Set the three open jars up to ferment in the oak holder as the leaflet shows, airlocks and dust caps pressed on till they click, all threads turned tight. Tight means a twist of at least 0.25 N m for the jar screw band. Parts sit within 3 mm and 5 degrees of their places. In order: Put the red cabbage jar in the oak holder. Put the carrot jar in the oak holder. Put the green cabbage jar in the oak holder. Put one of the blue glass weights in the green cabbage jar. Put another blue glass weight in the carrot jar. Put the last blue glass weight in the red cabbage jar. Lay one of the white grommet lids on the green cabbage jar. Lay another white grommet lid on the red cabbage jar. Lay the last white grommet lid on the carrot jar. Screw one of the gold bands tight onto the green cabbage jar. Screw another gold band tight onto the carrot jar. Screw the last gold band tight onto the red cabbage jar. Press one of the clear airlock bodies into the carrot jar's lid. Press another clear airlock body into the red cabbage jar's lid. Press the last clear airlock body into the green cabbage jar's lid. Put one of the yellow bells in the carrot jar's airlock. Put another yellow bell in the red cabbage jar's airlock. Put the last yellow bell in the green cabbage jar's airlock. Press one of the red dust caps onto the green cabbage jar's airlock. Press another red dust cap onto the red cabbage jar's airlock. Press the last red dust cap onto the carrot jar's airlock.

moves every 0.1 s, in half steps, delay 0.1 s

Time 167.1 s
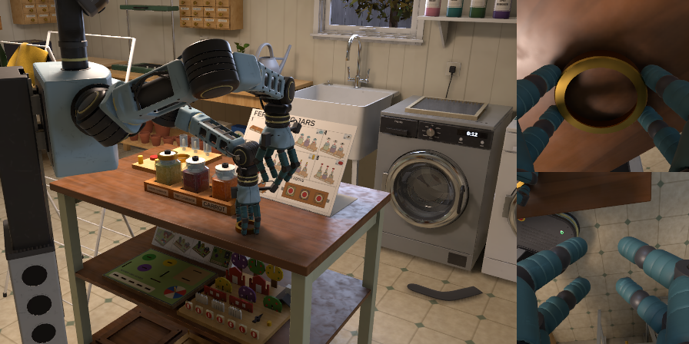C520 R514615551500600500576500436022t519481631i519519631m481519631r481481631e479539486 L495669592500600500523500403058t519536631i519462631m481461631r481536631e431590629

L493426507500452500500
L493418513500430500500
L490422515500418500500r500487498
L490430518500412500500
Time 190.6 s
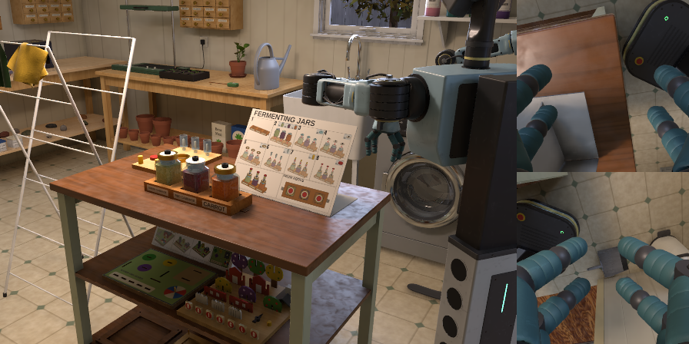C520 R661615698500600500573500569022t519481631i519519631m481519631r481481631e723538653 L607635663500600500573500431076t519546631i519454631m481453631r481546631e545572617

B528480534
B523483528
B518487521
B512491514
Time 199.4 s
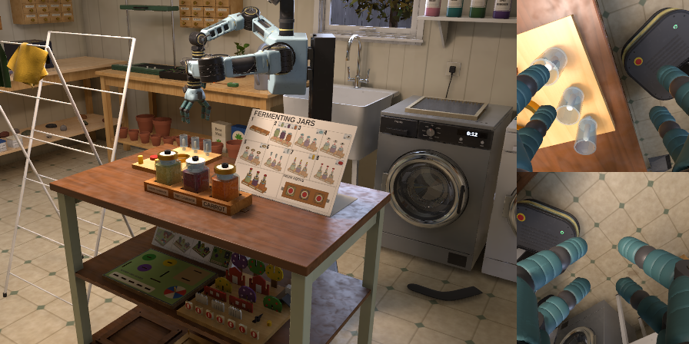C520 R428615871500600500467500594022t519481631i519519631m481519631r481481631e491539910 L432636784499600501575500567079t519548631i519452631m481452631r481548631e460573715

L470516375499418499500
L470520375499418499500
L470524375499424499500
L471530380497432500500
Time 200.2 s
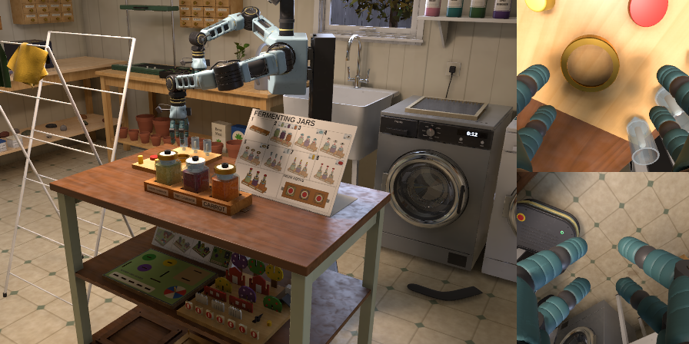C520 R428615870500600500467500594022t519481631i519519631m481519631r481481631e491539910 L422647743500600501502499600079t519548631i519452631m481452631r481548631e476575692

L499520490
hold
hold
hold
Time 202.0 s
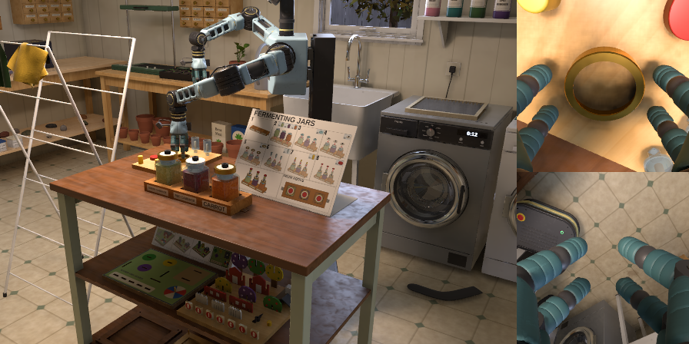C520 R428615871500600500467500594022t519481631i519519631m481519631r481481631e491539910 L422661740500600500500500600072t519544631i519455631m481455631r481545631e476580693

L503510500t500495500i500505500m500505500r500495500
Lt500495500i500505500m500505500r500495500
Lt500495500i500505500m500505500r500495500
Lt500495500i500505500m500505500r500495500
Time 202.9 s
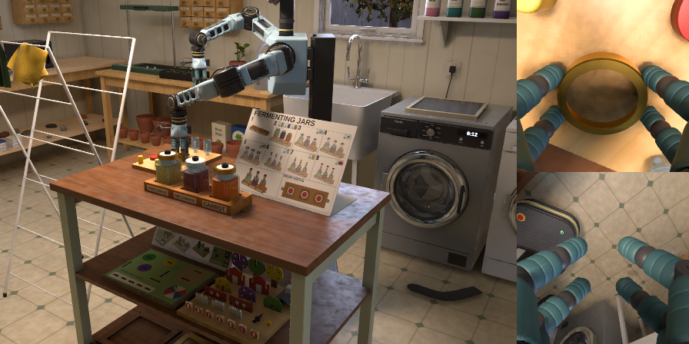C520 R428615871500600500467500594022t519481631i519519631m481519631r481481631e491539910 L422662740500600500499500600056t519535631i519463631m481461631r481538631e477580693

L522432442501428499500
L523440435501414499500
L525452434499406499500
L523460438499404499500
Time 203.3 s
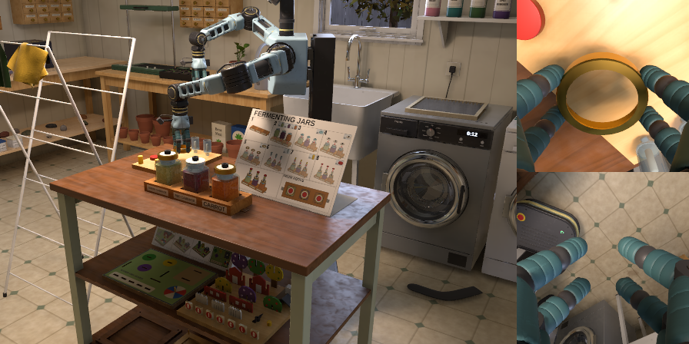C520 R428615871500600500467500594022t519481631i519519631m481519631r481481631e491539910 L426651731500600501463499593054t519534631i519464631m481462631r481537631e485576686

L522466439499404499500
L522470442500404500500
L520472444500404500500
L520474446501406499500
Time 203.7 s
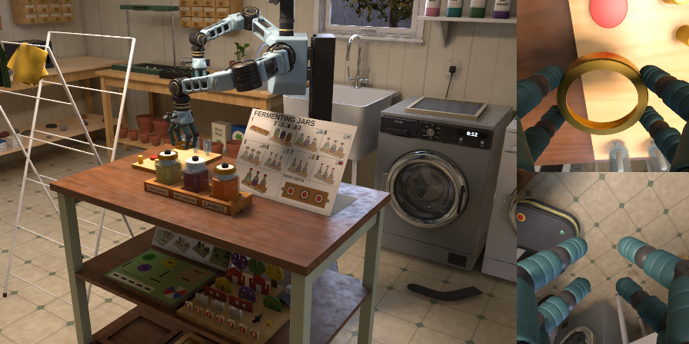C520 R428615871500600500467500594022t519481631i519519631m481519631r481481631e491539910 L429645720499600500417499556054t519534631i519464631m481462631r481537631e493573681

L519476448500406497500
L519478448499406499500
L520478449499406499500
L520480449500406500500
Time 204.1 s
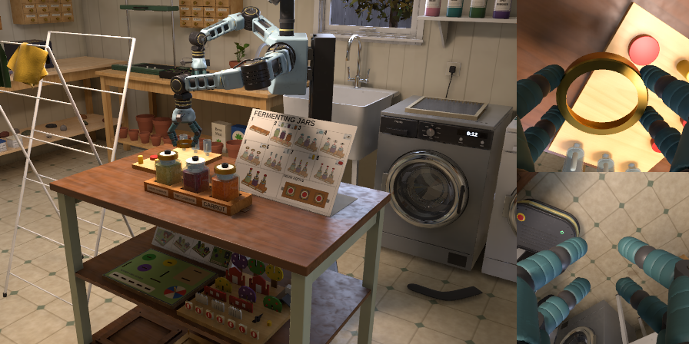C520 R428615870500600500467500594022t519481631i519519631m481519631r481481631e491539910 L432640711500600500400500500054t519534631i519464631m481462631r481537631e501571678

L520480449500406500500
L520480449499406499500
L520480449499404499500
L519480451499404499500
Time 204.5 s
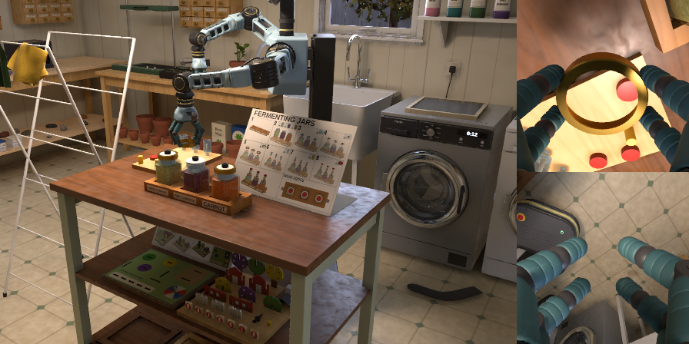C520 R428615870500600500467500594022t519481631i519519631m481519631r481481631e491539910 L436637701499600500416500445054t519534631i519464631m481462631r481537631e507570676

L520482449500406500500
L519480448500406500500
L520480446500406500500
L520480444501406499500
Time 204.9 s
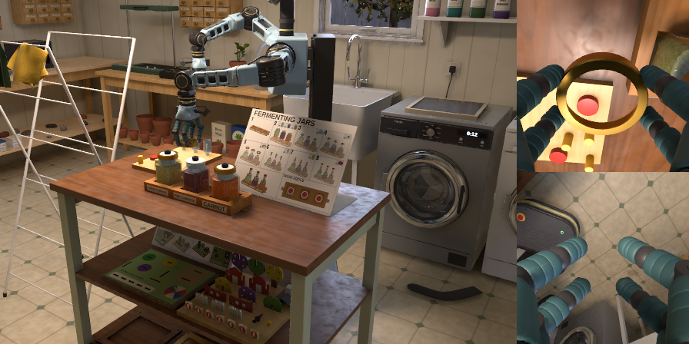C520 R428615870500600500467500594022t519481631i519519631m481519631r481481631e491539910 L439634692500600500461500408054t519534631i519464631m481462631r481537631e513568675

L522480442500406500500
Re499498499 L522480442499406499500e524502499
L523480438499404499500
L525478434500404500500
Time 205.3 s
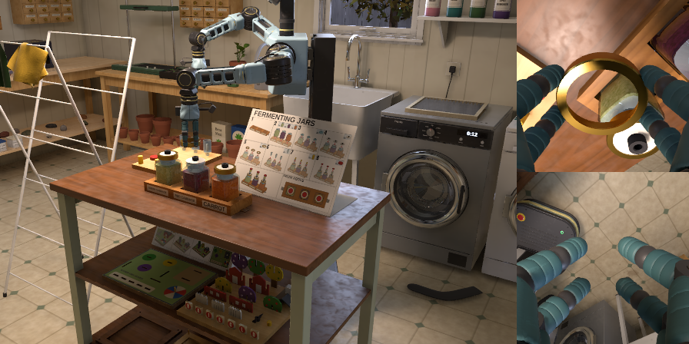C520 R428615870500600500467500594022t519481631i519519631m481519631r481481631e491539910 L442630682500600500519500402054t519534631i519464631m481462631r481537631e518567674

L527480428500406500500
L529480421500410500500
L530486417499424499500
L530492417499442499500
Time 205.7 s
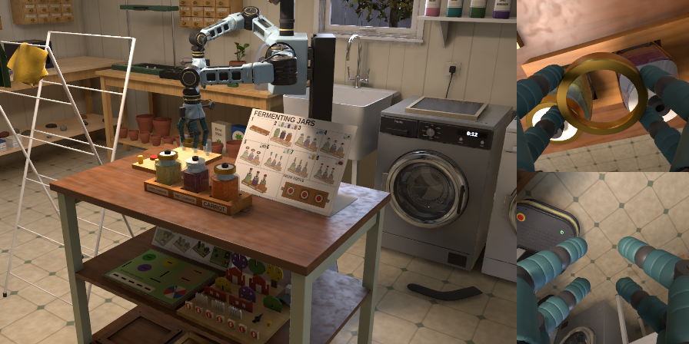C520 R428615870500600500467500594022t519481631i519519631m481519631r481481631e491538910 L446627669500600501570501428054t519534631i519464631m481462631r481537631e523567674

L523504438499466499500
L516510462
L509510483
L506504494499500501500
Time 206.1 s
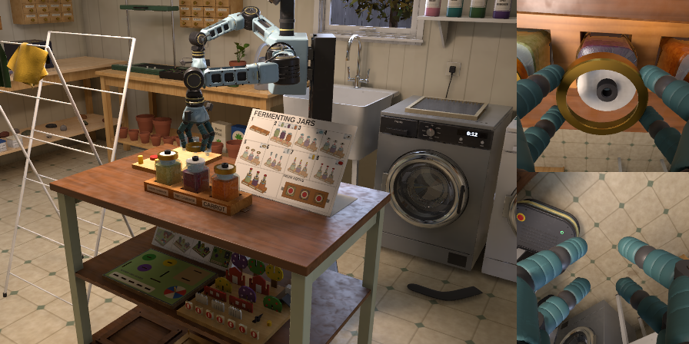C520 R428615870500600500467500594022t519481631i519519631m481519631r481481631e491538910 L451627657501600501586500450054t519534631i519464631m481462631r481537631e525567674

hold
hold
hold
L497504494
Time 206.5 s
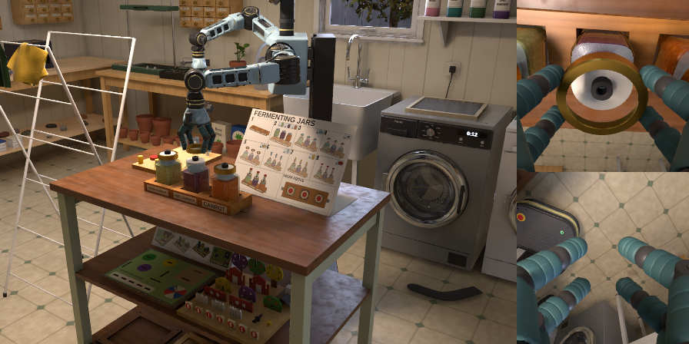C520 R428615870500600500467500594022t519481631i519519631m481519631r481481631e491538910 L451628656500600500587500450054t519534631i519464631m481462631r481537631e525567674

L493512487
L493524487
L497532494
L500532500
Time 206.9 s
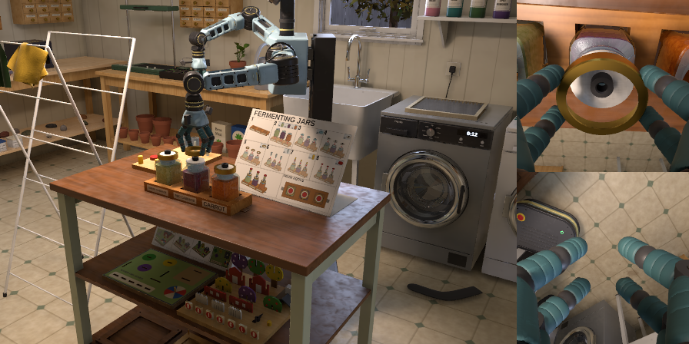C520 R428615870500600500467500594022t519481631i519519631m481519631r481481631e491538910 L450630654500600501586500450054t519534631i519464631m481462631r481537631e523567674

L501526501
L503522503
L503516503
L501512501
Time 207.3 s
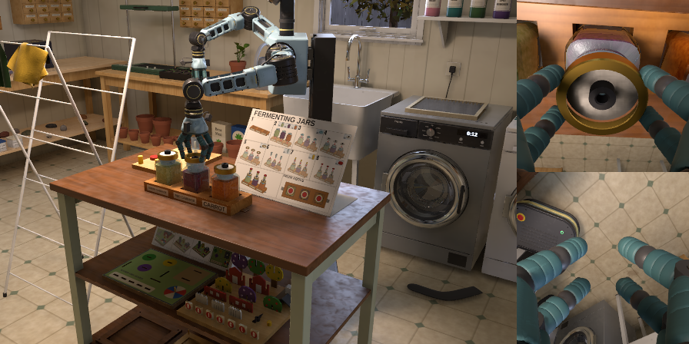C520 R428615870500600500467500594022t519481631i519519631m481519631r481481631e491538910 L450636653501600500586500450054t519534631i519464631m481462631r481537631e522567674

L501508501
hold
hold
hold
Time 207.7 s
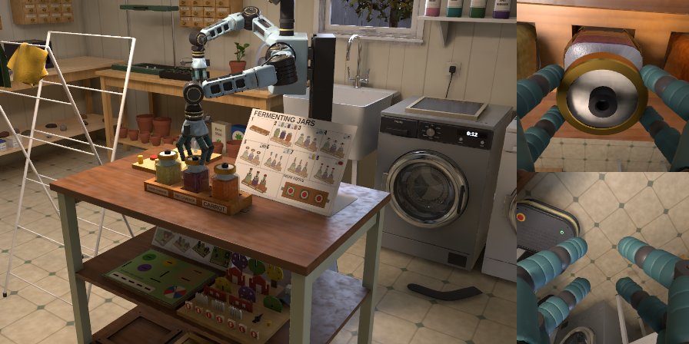C520 R428615871500600500467500594022t519481631i519519631m481519631r481481631e491538910 L450637654500600500586500450054t519534631i519464631m481462631r481537631e522567674

L503502500500526500500
L503502500500554500500
L503502497500588500500
L503502497500610500500
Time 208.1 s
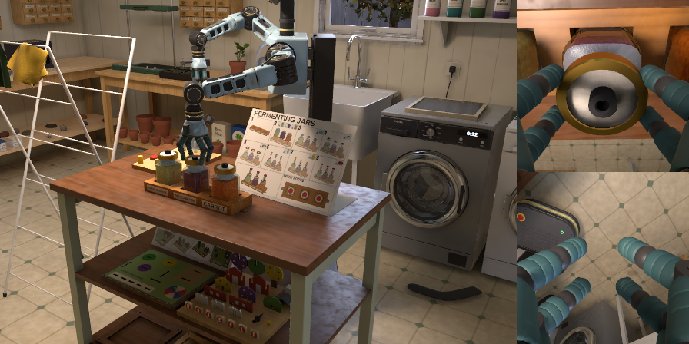C520 R428615871500600500467500594022t519481631i519519631m481519631r481481631e491538910 L450637654500600500579500439054t519534631i519464631m481462631r481537631e522567674

L503502497500624500500e496504499
L501502499500628500500
L501502499500628500500
L501502499500628500500
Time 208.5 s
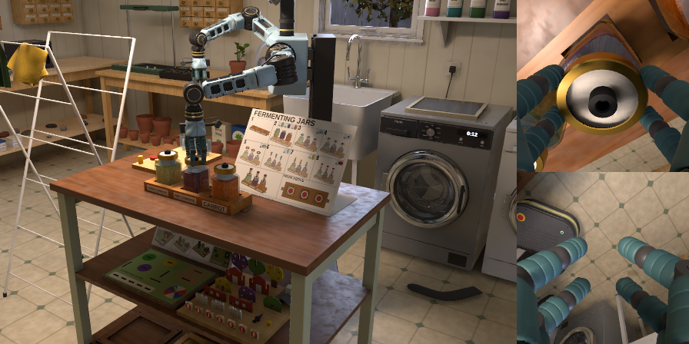C520 R428615871500600500467500594022t519481631i519519631m481519631r481481631e491539910 L450637653500600500520500402054t519534631i519464631m481462631r481537631e522568674

L500502497500628500500
L499502499500628500500
Re497500500 L500502500499628501500e497506500
L500502500499628501500
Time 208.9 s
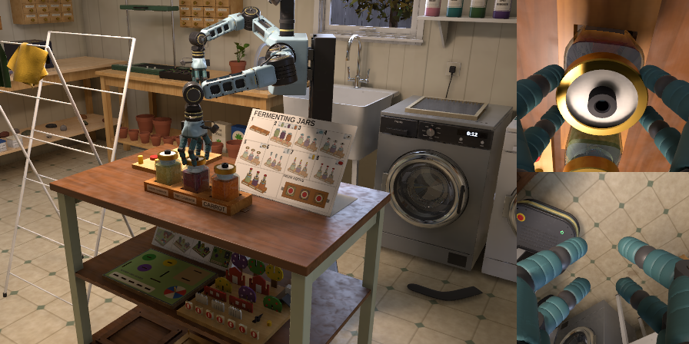C520 R428615871500600500467500594022t519481631i519519631m481519631r481481631e491539910 L450638653501600500446500416054t519534631i519464631m481462631r481537631e521567674

L500502500500628500500
L499502501500628500500
L499502501500628500500
L500502503500628500500
